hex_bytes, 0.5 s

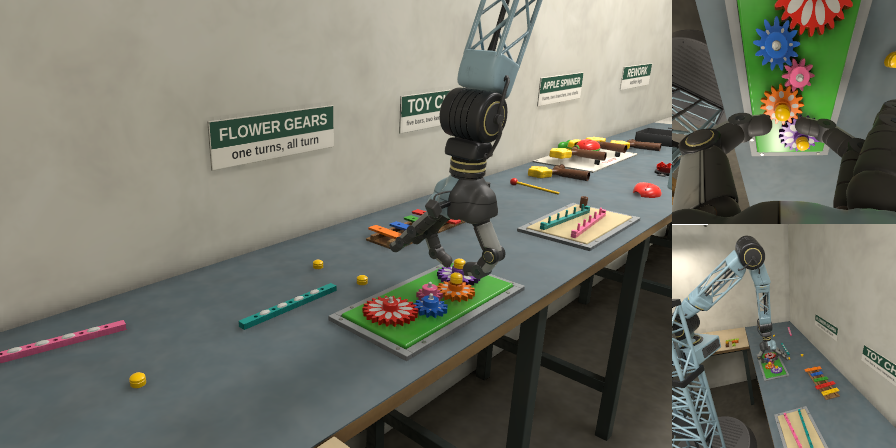R 217 416 932, -2 100 3, -66 -4 75, 28, tips 0 -27 157, 30 124 158, 0 24 160, -30 124 158. Base. Camera 478, 0 33 94, 100 0 0

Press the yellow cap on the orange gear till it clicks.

800800800800800800E1D80083E7FF8008008008007C27FF8008097EC800800800
